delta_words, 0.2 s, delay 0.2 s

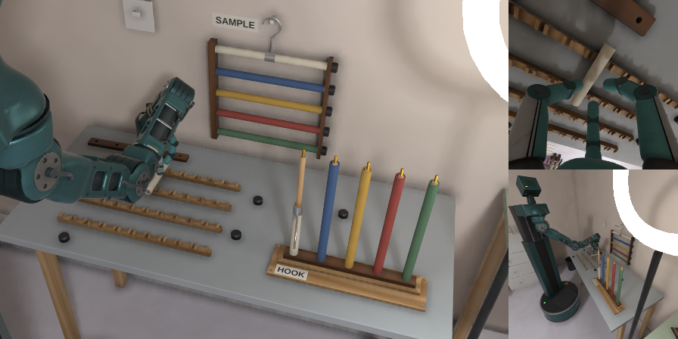R -233 971 1169, 0 100 0, 96 0 -28, 35, tips 0 -26 152, 22 13 152, -22 13 152. Base. Camera 1759, 1 64 76, 100 -2 0

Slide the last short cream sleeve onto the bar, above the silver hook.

R left 1 down 34 near 1 tipaway 0 open 1i500501500m500500500 B500500500
